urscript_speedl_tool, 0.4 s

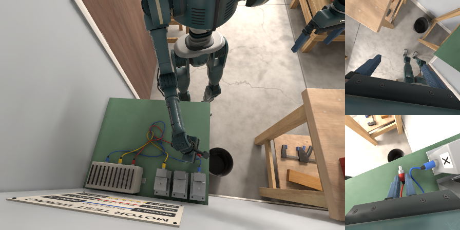R 42 802 128, 34 94 -9, -26 0 -97, 15. L 453 467 455, 0 100 0, -97 0 -22, 110. Base. Camera 838, -9 91 39, 99 10 0

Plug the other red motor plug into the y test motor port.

speedl(in_tool([-0.020, 0.022, -0.077, -0.29, 0.01, 0.83]), a=5) # right
rq_move(254) # right
speedl(in_tool([0.000, 0.000, 0.000, 0.00, 0.00, 0.00]), a=5) # left
rq_move(0) # left
set_base([0.000, 0.000, 0.000])
